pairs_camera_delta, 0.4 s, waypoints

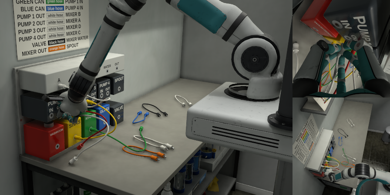R -301 61 1315, -37 44 82, 68 -48 56, 13, tips 0 -15 145, 19 -6 147, 7 11 144, -9 13 145, -16 -7 145. Base. Camera 641, 3 -96 -29

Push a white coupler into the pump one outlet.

position x=-9 y=-1 z=+4 rotation rx=+0.0 ry=+0.0 rz=-0.1 grip=+1 thumb thumb_x=+0 thumb_y=-1 thumb_z=+0 index index_x=-6 index_y=+2 index_z=-3 middle middle_x=+1 middle_y=+0 middle_z=+0 ring ring_x=+1 ring_y=-1 ring_z=-1 little little_x=+2 little_y=+2 little_z=-1 | base forward=+0 left=+0 turn_left=+0.0
